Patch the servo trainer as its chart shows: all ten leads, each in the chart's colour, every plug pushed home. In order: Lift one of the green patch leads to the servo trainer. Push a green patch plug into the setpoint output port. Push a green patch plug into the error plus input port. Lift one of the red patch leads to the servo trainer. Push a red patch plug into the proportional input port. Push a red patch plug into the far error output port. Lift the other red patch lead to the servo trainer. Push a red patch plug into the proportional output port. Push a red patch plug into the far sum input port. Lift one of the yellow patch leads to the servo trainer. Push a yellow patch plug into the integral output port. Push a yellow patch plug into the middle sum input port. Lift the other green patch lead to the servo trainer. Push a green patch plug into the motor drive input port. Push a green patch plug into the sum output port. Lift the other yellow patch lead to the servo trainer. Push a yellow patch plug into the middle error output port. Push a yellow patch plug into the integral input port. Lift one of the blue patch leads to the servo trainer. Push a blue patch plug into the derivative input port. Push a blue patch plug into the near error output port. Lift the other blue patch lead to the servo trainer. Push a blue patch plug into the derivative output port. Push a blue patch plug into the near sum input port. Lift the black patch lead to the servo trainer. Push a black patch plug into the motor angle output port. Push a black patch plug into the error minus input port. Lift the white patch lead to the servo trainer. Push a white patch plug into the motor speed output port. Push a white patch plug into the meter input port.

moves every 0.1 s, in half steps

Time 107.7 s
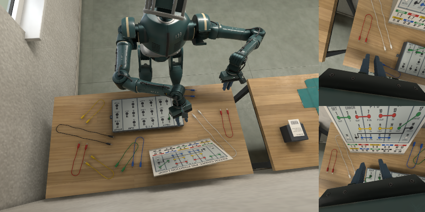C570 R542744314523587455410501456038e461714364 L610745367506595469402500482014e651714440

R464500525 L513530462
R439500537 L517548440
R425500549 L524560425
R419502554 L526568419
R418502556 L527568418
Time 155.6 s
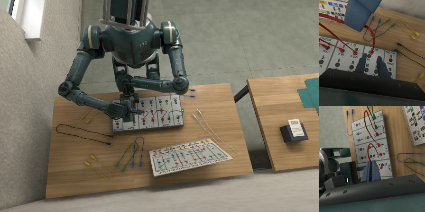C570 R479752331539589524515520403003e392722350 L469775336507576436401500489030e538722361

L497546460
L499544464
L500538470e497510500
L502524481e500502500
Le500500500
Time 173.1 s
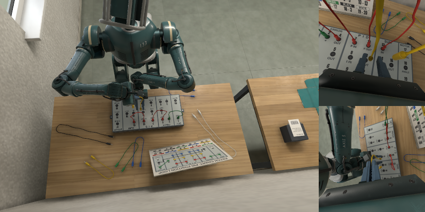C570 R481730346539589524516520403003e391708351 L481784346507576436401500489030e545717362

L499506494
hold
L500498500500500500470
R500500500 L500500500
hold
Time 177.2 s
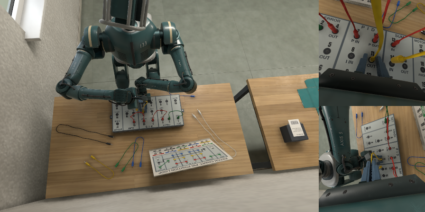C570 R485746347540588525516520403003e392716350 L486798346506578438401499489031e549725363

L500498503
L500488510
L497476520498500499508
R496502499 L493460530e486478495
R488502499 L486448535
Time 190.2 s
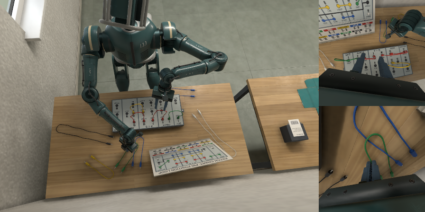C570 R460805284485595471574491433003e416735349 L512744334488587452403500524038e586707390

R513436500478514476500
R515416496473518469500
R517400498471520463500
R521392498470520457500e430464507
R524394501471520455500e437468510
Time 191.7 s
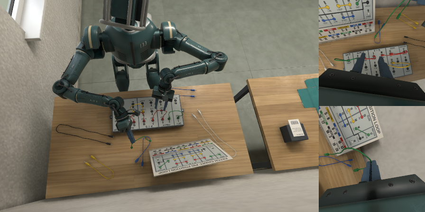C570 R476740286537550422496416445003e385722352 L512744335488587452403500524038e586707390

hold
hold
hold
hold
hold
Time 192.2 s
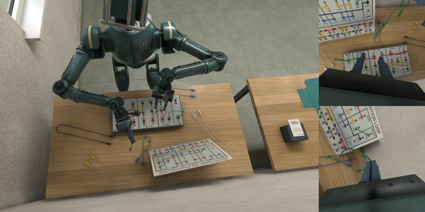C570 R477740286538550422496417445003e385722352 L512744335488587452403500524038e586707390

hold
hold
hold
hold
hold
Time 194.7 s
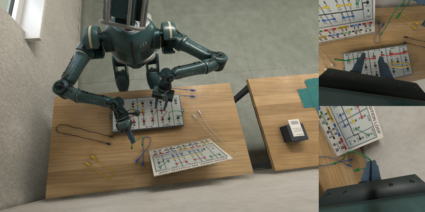C570 R477740286538550422496417445003e385722352 L512744335488587452403500524038e586707390

hold
hold
hold
hold
R499498502502502497500
R498494503506504492500
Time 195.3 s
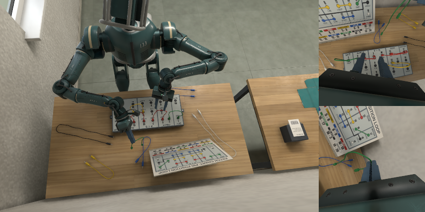C570 R476740286538550422494418444003e385722352 L512744334488587452403500524038e586707390

R495492506510506487500
R494492508514508485500
R491488508519512482500
R490486510522514477500
R489482512526516472500
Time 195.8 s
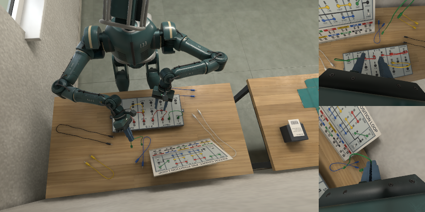C570 R475737288539555426477428434003e384722353 L512744335488587452403500524038e586707390

R488482513530518470500
R488478516534522468500
R486476519538526466500
R486474519541528466500
R484476518541528466500e493490502
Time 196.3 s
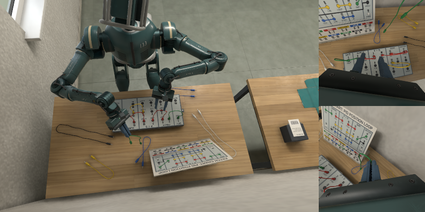C570 R471730293544566439442469425003e382722354 L512744335488587452403500524038e586707390

R484474518541530469500
R484474518541530469500
R486472519542532471500
R483474520543532473500
R486472519542532474500
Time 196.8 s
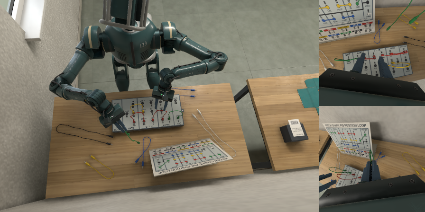C570 R467724298548574452421512440003e382719354 L512744334488587452403500524038e586707390

R484476518542534474500
R484478518542534477500
R481480516544536478500
R479480514544536481500
R476484512544536481500
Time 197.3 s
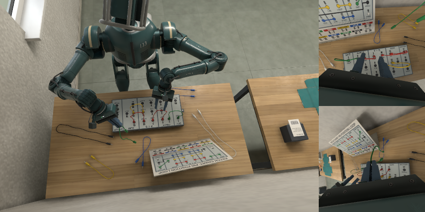C570 R461717303552580469414549485003e382717354 L512744335488587452403500524038e586707390

R474488511545536484500
R473494509546536485500 L497500500
R474496508545536487500e492492504 L479502502
R473500509546538489500 L456504502497498500500
R473502512544538491500 L428508503494496501500
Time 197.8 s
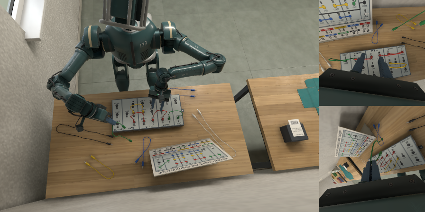C570 R454716306555582486425556536003e380716354 L505745335488586450403500523038e583706386

R475504516547538491500 L408510506494494501500
R478506519546536492500 L400508507494494501500
R480508523546536495500 L398506506492494501500e406482439
R484508528547536498500 L399502504492496501500e404480448
R487506530548536499500 L400500507493496502500e401484455
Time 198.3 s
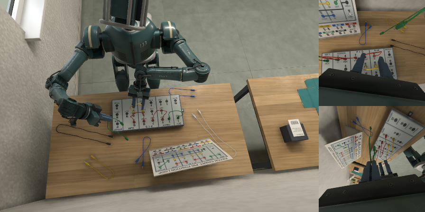C570 R449717311558582502446537576003e378717356 L481747336490583445402501518038e560702370

R489506534547536501500 L404508505493496502500e401494462
R491508536547536501500 L409522504493496502500e405500470
R493508535545534504500 L416540504493496502500e408514476
R493508532540530503500 L424554505493494502500
R495506529535524504500 L429566504493496502500
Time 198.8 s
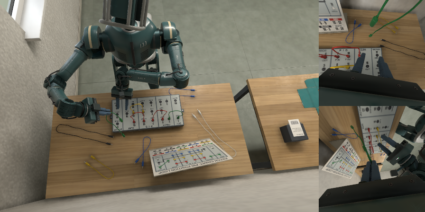C570 R447720321560578518476496597003e374719358 L455756337493579439401500513038e535704362

R495504524529520505500 L432570504493496502500
R497504520526518505500 L444568498494496501500
R498504516522514504500 L458562489
R499502512516510502500 L476548482497500500500
R498500509512508501500 L490532483e490512500
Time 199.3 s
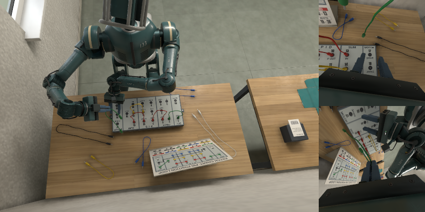C570 R446721325561575526489475596003e372720359 L443772335494577436401501510038e519714360

L497514490
R499500502 L500504497
hold
hold
L500500500
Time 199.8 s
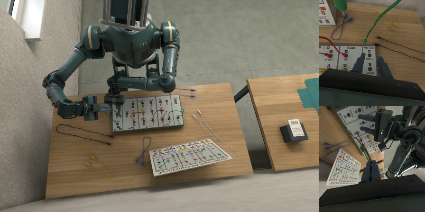C570 R446720326561575527490474596003e372721359 L443773334494577436401500510038e519715360

hold
hold
hold
hold
hold
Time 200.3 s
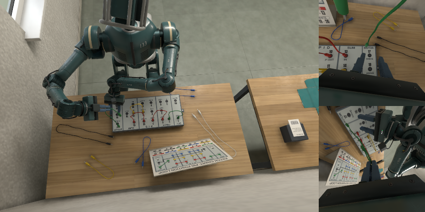C570 R446720326561575527490474596003e372721359 L443773334494577436401500510038e519715360

hold
hold
hold
hold
hold
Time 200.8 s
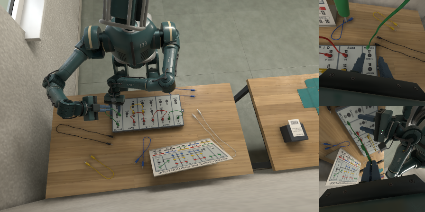C570 R446720326561575527490474596003e372721359 L443773334494577436401500510038e519715360

hold
hold
hold
hold
hold
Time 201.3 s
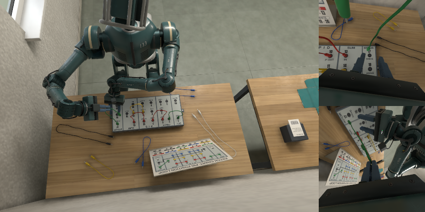C570 R446720326561575527490474596003e372721359 L443773334494577436401500510038e519715360

hold
hold
hold
hold
hold
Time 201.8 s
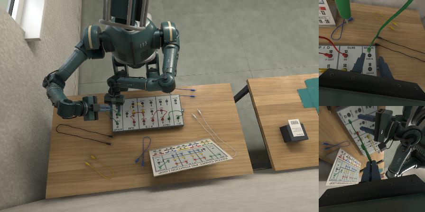C570 R446720326561575527490474596003e372721359 L443773334494577436401500510038e519715360

hold
hold
hold
hold
hold
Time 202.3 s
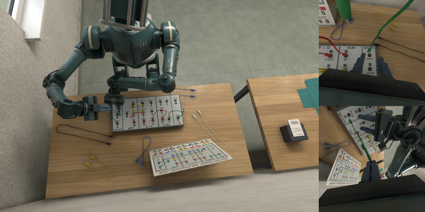C570 R446720326561575527490474596003e372721359 L443773334494577436401500510038e519715360

hold
hold
L508518483500500500496
L513536467500500500492
L509544462
L501542466
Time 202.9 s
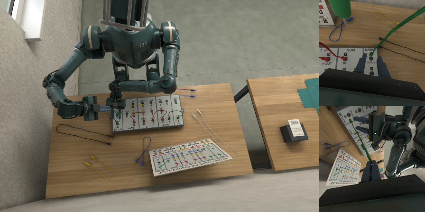C570 R446720326561575527490474596003e372721359 L445778329494577436401500510030e520718360

L497540468
L497536470
L498522483
L499508494
hold
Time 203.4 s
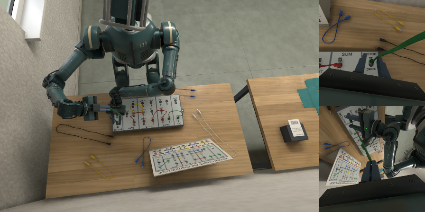C570 R446720326561575527490474596003e372721359 L444787322494577436401501510030e519723360

L502500501500500500470
hold
hold
hold
hold
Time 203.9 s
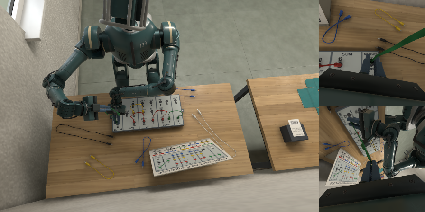C570 R446720326561575527490474596003e372721359 L445787322494577436401501510012e519723360

hold
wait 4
R499516502 L492514504504500501500e492504501
R495532504 L487528508e483512502
R492540504 L488530506503500500500e483514502
R494538505e483516512 L495524504
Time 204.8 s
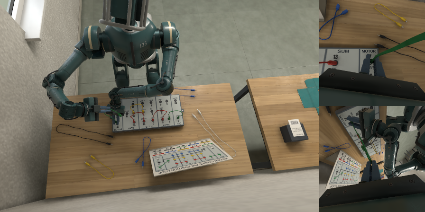C570 R445727326561575527490474596003e370724360 L443792324494578438401500510012e517725360

R496538505 L500520500
R496534505 L500516500
R496522502 L500512500
R497508500
hold
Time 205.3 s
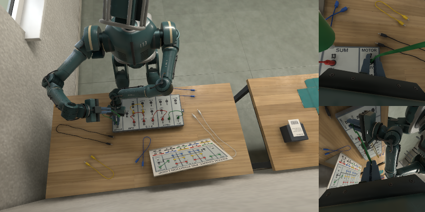C570 R444733327561575527490474596003e367727363 L443795323494578438401500510012e516727361

hold
hold
L500510500
L502520501
L502526501
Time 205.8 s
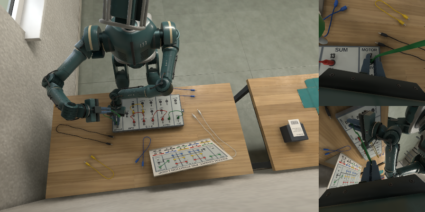C570 R444733327561575526490474596003e367727363 L443796323494578437401500510012e516727361

L502528501
L502526501
L502518501503500500500
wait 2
L502512501
L502506501504500498518
L500504503
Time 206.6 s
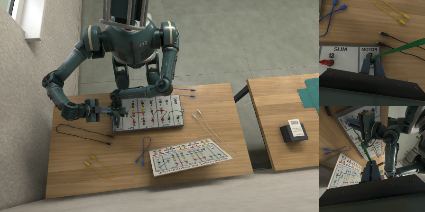C570 R444733327561575527490474596003e367727363 L443797323494578438401500510012e516729361

hold
L500498500
L502496501
L501488508
L503476520499500502508
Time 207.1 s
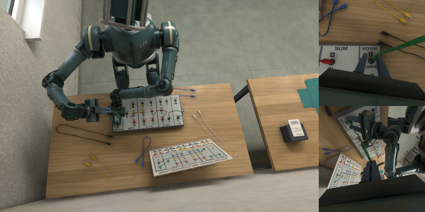C570 R444733327561575527490474596003e367727363 L443797324494578438401500510030e516728361

R502504504 L506462532
R502510507 L510452543
R504516511 L519448552498500499500e518462496
R505522514 L526450555e521460496
R507526518 L533450555
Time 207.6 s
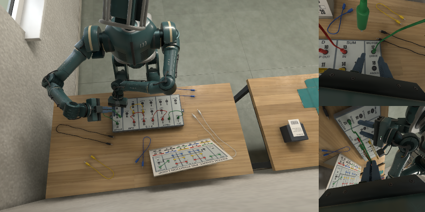C570 R445735329561575527490474596003e366728364 L446786335493578437401500511038e521720360

R508530523 L538450559
R508532523 L541450561497500500500
R508532523 L541454559
R508532523 L532462547
R509532522 L525474534
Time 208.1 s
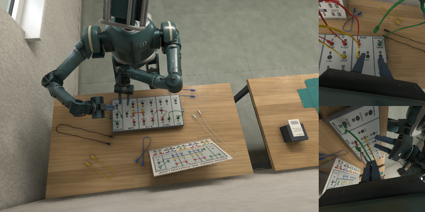C570 R447744335561575526490474596003e362733367 L457772352493577436401500511038e529714360

R509534522 L514486518e500488503
R508532523 L504496505e496488502
R508532523 Le497496500
R508532523
R508526519
